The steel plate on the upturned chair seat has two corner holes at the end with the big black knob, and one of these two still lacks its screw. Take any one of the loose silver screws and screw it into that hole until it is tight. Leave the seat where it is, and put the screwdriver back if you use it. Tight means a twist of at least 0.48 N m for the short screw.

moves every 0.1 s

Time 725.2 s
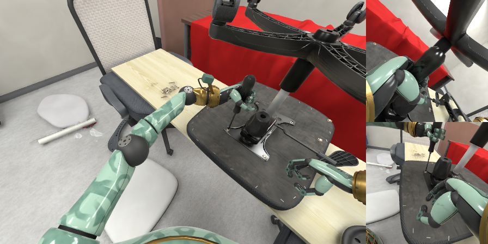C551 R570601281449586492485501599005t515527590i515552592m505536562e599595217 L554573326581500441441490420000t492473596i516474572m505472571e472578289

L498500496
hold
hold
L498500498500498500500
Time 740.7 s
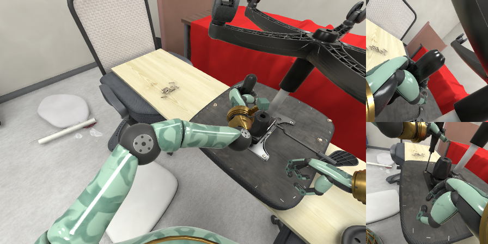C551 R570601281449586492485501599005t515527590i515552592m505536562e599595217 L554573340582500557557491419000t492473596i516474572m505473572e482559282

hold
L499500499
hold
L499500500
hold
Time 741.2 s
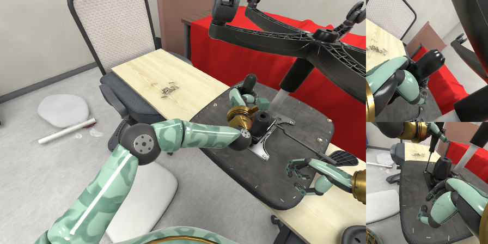C551 R570601281449586492485501599005t515527590i515552592m505536562e599595217 L554573341582500557557491418000t492473596i516474572m505473571e482559282

hold
hold
Li500499494m500501491
L499499499500499500500
Li500499494m500500491
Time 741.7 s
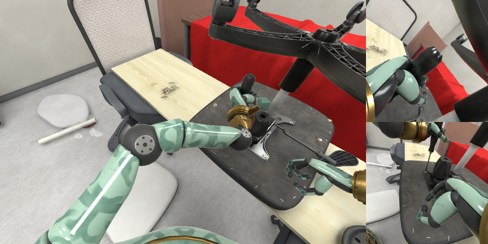C551 R570601281449586492485501599005t515527590i515552592m505536562e599595217 L554573341581500558558491419000t492473596i516473567m505473564e482559282

Li500498495m500498493
L498500499i500498495m500498493
Li500498495m500498493
Li501498495m500498493
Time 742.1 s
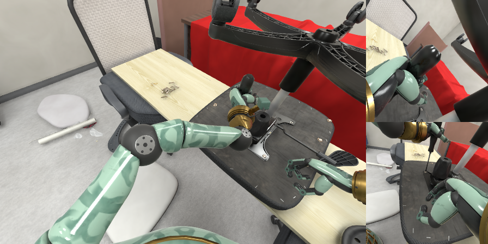C551 R570601281449586492485501599005t515527590i515552592m505536562e599595217 L554573341581500558558491419000t492473596i516472562m505473560e482559282

Li501498495
Li501497495
hold
hold
L500500497500506499500
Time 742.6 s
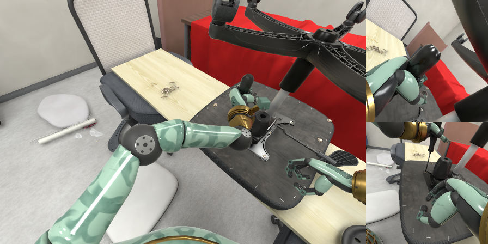C551 R570601281449586492485501599005t515527590i515552592m505536562e599595217 L554573341581500558558491419000t492473596i517471561m505473559e482559282

L501500496500513499500
L501501494500520500500
L501501492500525500500
L501502490500527499500
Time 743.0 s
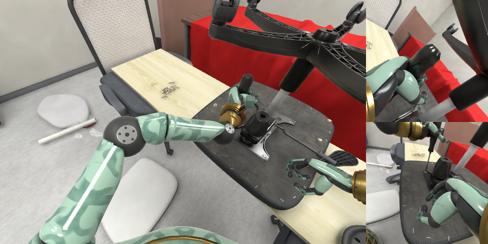C551 R570601281449586492485501599005t515527590i515552592m505536562e599595217 L556573338594500533533491406000t492473596i517471561m505473559e473557286

L501502490500527499500
L500502490499528499500
L499502490499528499500
L498502490500527499500
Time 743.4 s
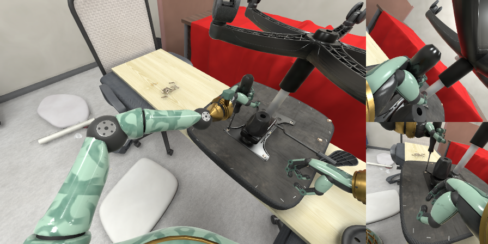C551 R570601281449586492485501599005t515527590i515552592m505536562e600595217 L557573333600500492492490401000t492473596i517471561m505473559e463564291

L497502491500527500500
L495502492500527500500
L494502493500526499500
L495502493499522498500
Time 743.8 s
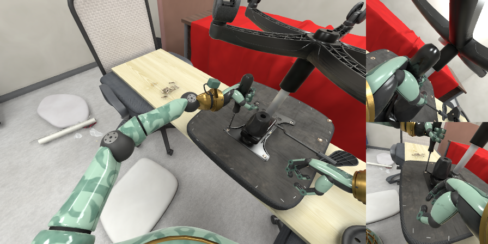C551 R571601281449586492485501599005t515527590i515552592m505536562e600595217 L556573329591502458459490410000t492473596i517471561m505473559e465577291

L496501494499516498500
L497502496499509498500
hold
hold
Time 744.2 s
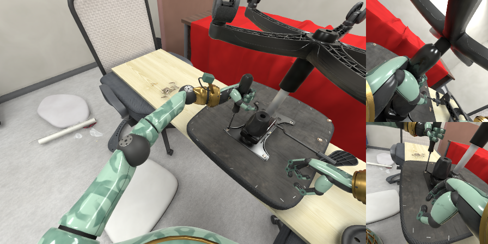C551 R570601281449586492485501599005t515527590i515552592m505536562e599595218 L554573326580501440441490420000t492473596i517471561m505473559e473577290

hold
Li500502505m500501507
Li500502506m500499510
Li500501506m500497512
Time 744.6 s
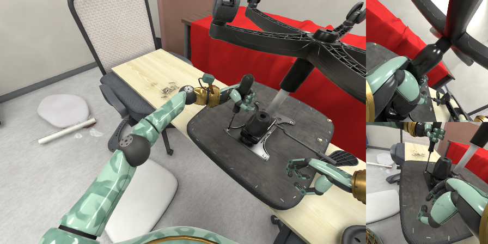C551 R570601281449586492485501599005t515527590i515552592m505536562e599595217 L554574326580501440441490420000t492473596i517473566m505473566e473577289

Li500500507m500497511
L498498497i500501506m500502506
Li500501504m500503501
Lm500502497
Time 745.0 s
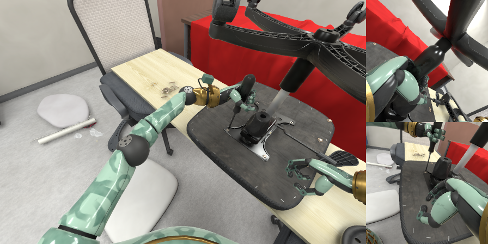C551 R570601281449586492485501599005t515527590i515552592m505536562e599595217 L554573326580500441441490420000t492473596i517473572m505473574e472578289

Li499501499m500500497
Lm500499498
hold
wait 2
L500499500500491500500
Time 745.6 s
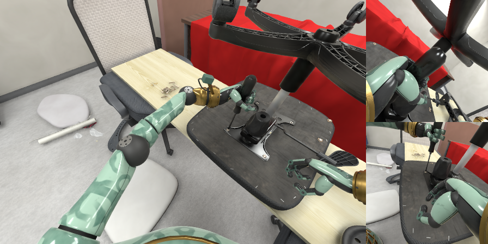C551 R570601281449586492485501599005t515527590i515552592m505536562e599595217 L554573326580500441441490420000t492473596i516474571m505473571e472578289

L502499503500482500500
L502498505500474500500
L504496506500468500500
L503497507500464499500e506447494
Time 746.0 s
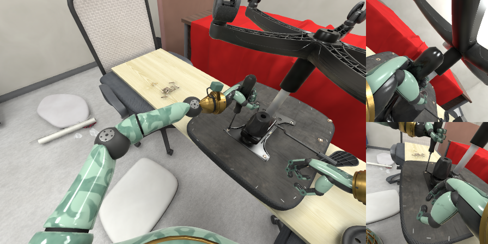C551 R570601281449586492485501599005t515527590i515552592m505536562e600595217 L557573330597500474474490404000t492473596i516474571m505473571e461571291

L500499512500460499500e526452486
L497502515500457500500i500500501
L495501514501458501500
L495500510500464501500e541502484
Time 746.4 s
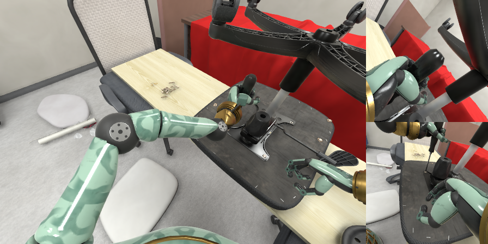C551 R570601281449586492485501599005t515527590i515552592m505536562e599595217 L556572338594499534534491406000t492473596i516474572m505473571e474555285

L496500506500473500500e530515491
L497501502499484500500e519514495
hold
L499500499500499500500
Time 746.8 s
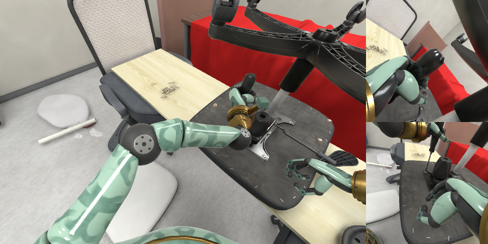C551 R570601281449586492485501599005t515527590i515552592m505536562e599595217 L554573341582500558557490419000t492473596i516474572m505473571e482559282

hold
hold
Li500499494m500500491
Lm500501491
Li500499494m500500491
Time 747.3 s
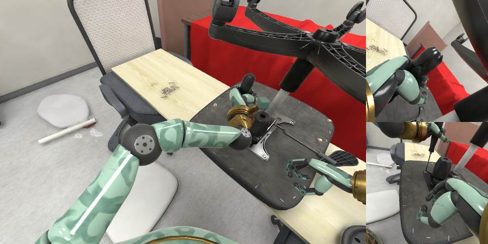C551 R570601281449586492485501599005t515527590i515552592m505536562e599595217 L554573341582500558557490419000t492473596i516474568m505473565e482559282

Li500498495m500499493
Li500498495m499498493
Li500498495m499498493
Li501498495m499498493
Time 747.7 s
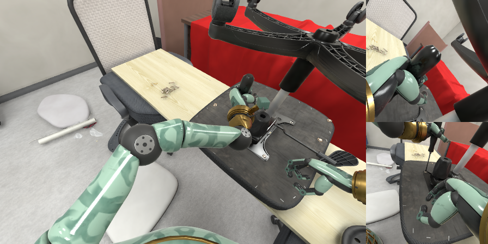C551 R570601281449586492485501599005t515527590i515552592m505536562e599595217 L554573341582500558557490419000t492473596i516472562m504472560e482559282

Li501498495m500497494
Li501498495
hold
Li501498495
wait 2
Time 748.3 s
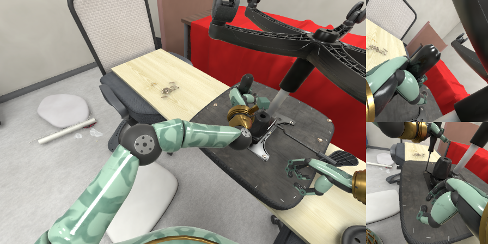C551 R570601281449586492485501599005t515527590i515552592m505536562e599595217 L554573341582500558557490419000t492473596i517471561m504472559e482559282

L500500497500505499500
L501500495500512499500
L501501493500520500500
L502502492500525500500
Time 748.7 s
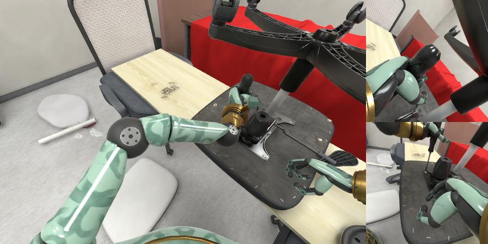C551 R570601281449586492485501599005t515527590i515552592m505536562e599595217 L556573339593500538538491408000t492473596i517471561m504472559e476557285

L501502491500527499500
L501502490500527499500
L500502490499528499500
L499502490499528499500
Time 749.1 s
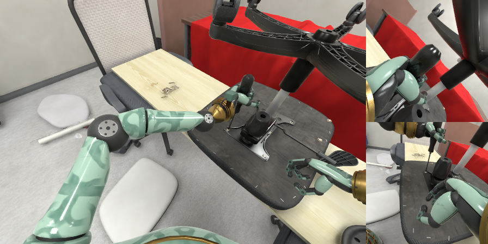C551 R570601281449586492485501599005t515527590i515552592m505536562e600595217 L557573334600500503503490401000t492473596i517471561m505472559e465561290

L498501490500528499500
L497502491500527499500
L495502492500526499500
L494502492500526499500
